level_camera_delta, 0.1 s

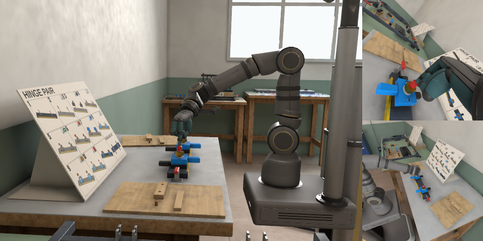R -1 237 998, -11 94 -33, -54 -33 -77, 0, tips 18 37 67, 15 40 104, 5 36 63. Base. Camera 327, 0 17 99, 100 -2 0

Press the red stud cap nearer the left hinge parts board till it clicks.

R501488517500500500500t500500500i500501500m500500500 B500500500
